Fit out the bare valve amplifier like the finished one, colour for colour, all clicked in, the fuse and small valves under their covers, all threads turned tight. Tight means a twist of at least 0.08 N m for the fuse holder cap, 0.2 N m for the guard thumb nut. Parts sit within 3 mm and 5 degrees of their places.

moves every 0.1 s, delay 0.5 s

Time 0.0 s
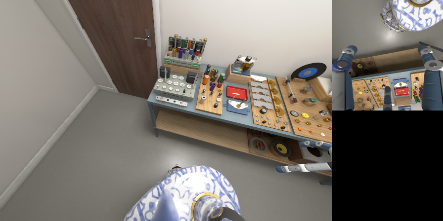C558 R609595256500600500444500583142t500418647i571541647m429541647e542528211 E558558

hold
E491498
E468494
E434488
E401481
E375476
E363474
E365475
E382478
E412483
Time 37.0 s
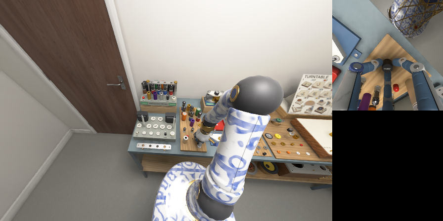C548 R557678334500600500401500483026t500479646i518510647m481511647e552543297 E503548

Rt500521488i475485481m526486482
Ri476485483m526487483
hold
hold
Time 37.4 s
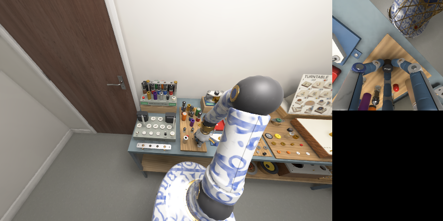C548 R557678334500600500401500483021t500482647i515509647m483509647e552543297 E503548

R492488502500496500500
R483476504500492500500
R473466506501489500500
R467461507500486500500
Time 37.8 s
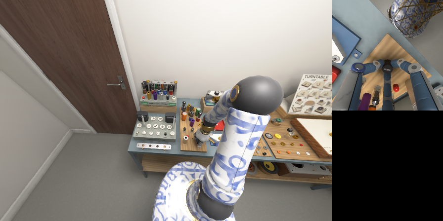C548 R557678334500600500401500483018t500483646i514509646m484508646e552543297 E503548

R463459508500484500500
R462459508500484501500
R460461509499484501500
R459465509499483501500
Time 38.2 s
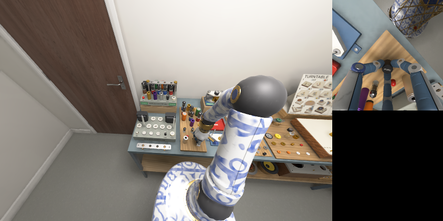C548 R552672335500600500403500476018t500483646i514509646m484509646e549539290 E503548

R458473510500482501500
R458480509500482500500
R457487510500481500500
R456492510500481501500
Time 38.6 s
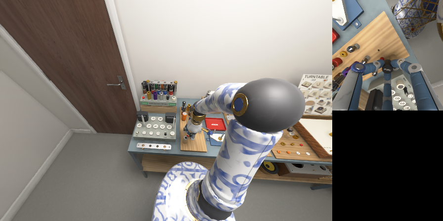C548 R536654338501600501411501455018t500483646i514509646m484509646e543535279 E503548

R457497510499481501500
R461502508500482501500
R471516506500487501500
R482529503500493500500e490510522
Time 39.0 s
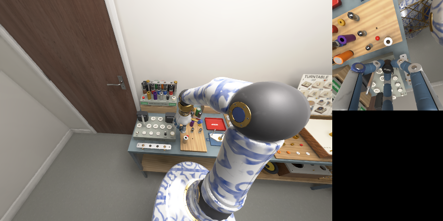C548 R518644342501600501426501433018t500483646i514509646m484509646e539535279 E503548

R492532503
R497526501
R501515500501500501500
R502506499
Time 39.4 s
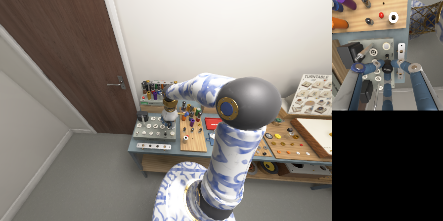C548 R501643345500600500446500416018t500483646i514509646m484509646e536538287 E503548

hold
R500500500
hold
Ri477484483m526487483
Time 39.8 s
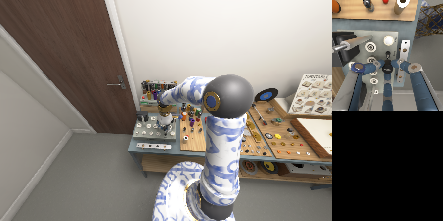C548 R498654345501600499449500414018t500483646i514509646m484509646e534541294 E503548

hold
hold
R501506500
R502511500
R502512500
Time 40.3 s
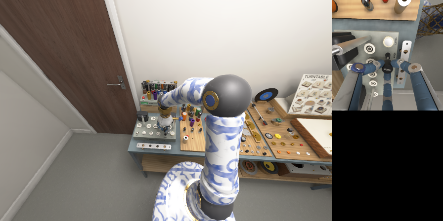C548 R498656345500600500450500414018t500483646i514509646m484509646e533541294 E503548

R501510500
hold
hold
hold
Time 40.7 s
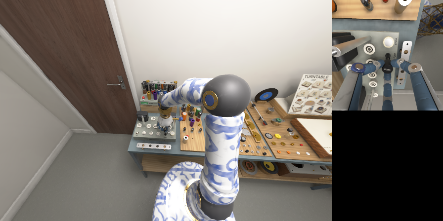C548 R498659345500600500450500414018t500483646i514508646m484509646e533542296 E503548

R500503499
R500507500
R500508500
R500507500
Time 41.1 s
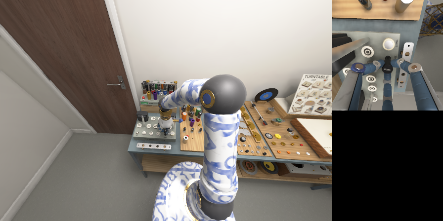C548 R499661345500600500450500414018t500483646i514508646m484509646e533543297 E503548

hold
hold
Ri476486484m524488485
hold
R500504500500501500500
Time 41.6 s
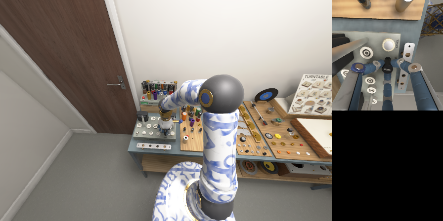C548 R499663345500600500449500414018t500483646i514508646m485509645e533544298 E503548

R500504500500507500500
R500503500500514500500
R500503500500518499500
R500503500500520499500i475487484m522487487
R500503500500520500500
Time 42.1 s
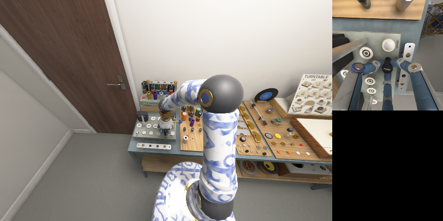C548 R499664346500600500449500414018t500483646i515507646m485508645e532544299 E503548

R500503500500522500500
R500503501500534500500i473488483m520485487
R500502500500548500500m523484485
R500501500500556500500
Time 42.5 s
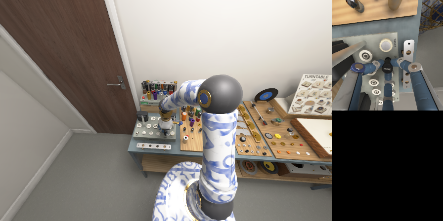C548 R499664346500600500436500423018t500483646i516507646m487510644e531544298 E503548

R500501501500558500500
R501501501500557500500
R501501501500557500500
R501501501500557500500
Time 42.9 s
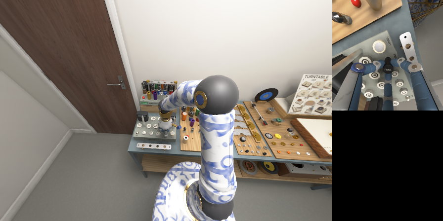C548 R499664345500600500413500452018t500484645i516508646m486510646e529543297 E503548

R501501501500558500500
R501500501501558500500
R501500501501558500500i473488483m522484484
R501500501500558500500e484501494
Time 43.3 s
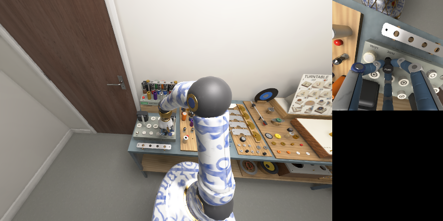C548 R498664345500600500405500530018t500484645i515508646m485510646e525543296 E503548

R502500501500557500500
R502500501501558500500
R502500501501558500500
R502500501500558500500
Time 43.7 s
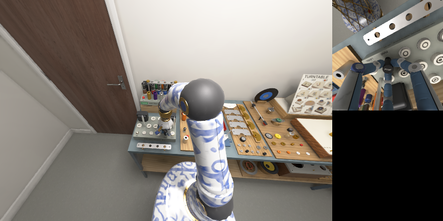C548 R498664345500600500458500591018t500484645i516508646m486510646e520543293 E503548

R502500501500558500500
R502500501500558500500
R502500500500557500500
R502500500500557500500
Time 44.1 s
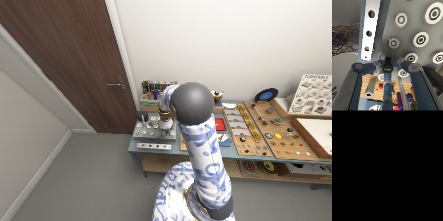C548 R498665345500600500538500592018t500484645i515508646m485509646e514544291 E503548

R502500500500554499500
R502499500500535499500
Rm525487484
hold
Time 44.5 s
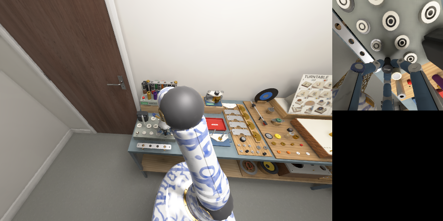C548 R498665345499600500597501523018t500483645i514508646m484508646e507545288 E503548

R501499500500501500500
hold
Ri476487484m526488483
Rt500515493i482490489m520491489
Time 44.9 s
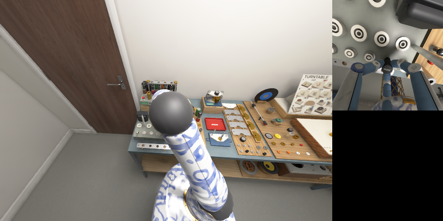C548 R499665346500600500594500465018t500483645i513509646m483507646e504547286 E503548

R501498499t500505498i493496497m507497497
R500497499500496500500t500499500i501500500m499500500
R500497499500477500500t500499500i501501500
R500498500500455500500t500499499i501501499m499501499
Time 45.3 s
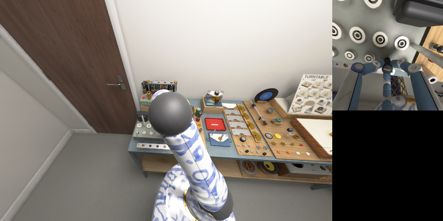C548 R498665346500600500593500463018t500483645i513509646m483508646e503547286 E503548

R500498500500445500500t500498499i501501499m498501499
R500499500500443500500i501501499m498502500
R501500500500443500500i502500500
R500500500500443500500
R500500500500443500500t500499501i503501501e510498504
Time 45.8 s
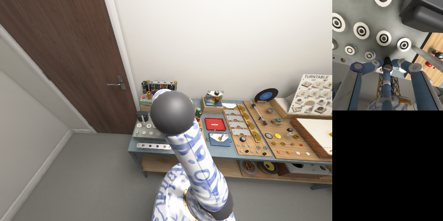C548 R498664345500600500599500484023t500481646i515510647m482508646e504546286 E503548

R500500500499443500500
R500500500499443500500t500499501m500501501
R501499500500443500500t500499500i502500500
R501499500500443500500t500499500i501500500m500502500
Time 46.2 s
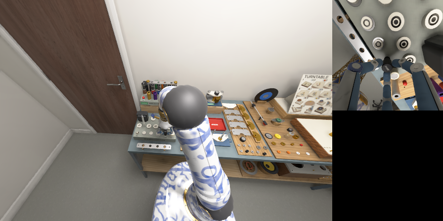C548 R498664345500600500571500570026t500479645i517511646m480510646e512544289 E503548

R500500500500442500500i501500500m500501500
R500500500500442500500
R500500500500443500500
R500500500500443500500
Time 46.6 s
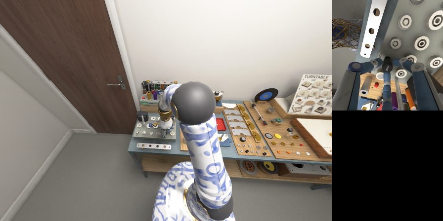C548 R498664345500600500506500600029t500478646i519512647m480510646e515544291 E503548

R500500500500443500500
R500500500500443499500
R500500500500443499500
R500500500499443500500
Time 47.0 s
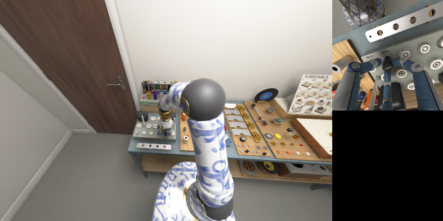C548 R498664345500600500430500571030t500477646i520511647m480511646e521543293 E503548

R500500500499443500500e509501504
R500500500500443500500
R500500499500447500500
R501499500500467500500
